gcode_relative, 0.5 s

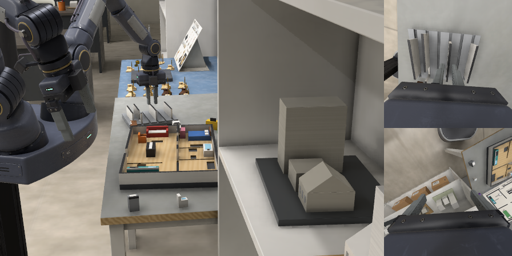R 368 -369 339, 19 20 -96, 0 98 21, 110. L 196 628 84, 0 0 -100, 85 53 0, 18. Base. Camera 888 -1392 709, -24 91 -33, 97 25 -2

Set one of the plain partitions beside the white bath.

T2 G91 G1 X0.4 Y0.7 Z-5.6
